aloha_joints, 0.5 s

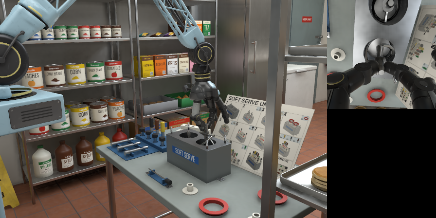R joints 14 42 -10 106 14 30 -28, 683 -246 198, 7 -2 -100, 99 -8 7, 7, tips 0 -17 175, 30 95 176, 0 13 178, -30 95 176. Torso joints 614. Base. Camera -203 -892 527, 69 68 -23, 70 -72 -3
[0.247, 0.727, -0.172, 1.844, 0.238, 0.517, -0.494, 0.05, 0.000, -0.017, 0.175, 0.030, 0.095, 0.176, 0.000, 0.013, 0.178, -0.030, 0.095, 0.176, 0.614, 0.000, 0.000, 0.000]

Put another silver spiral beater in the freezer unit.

[0.270, 0.812, -0.141, 1.836, 0.251, 0.433, -0.509, 0.00, 0.000, 0.001, 0.167, 0.030, 0.096, 0.176, 0.000, -0.013, 0.164, -0.030, 0.096, 0.176, 0.615, 0.000, 0.000, 0.000]
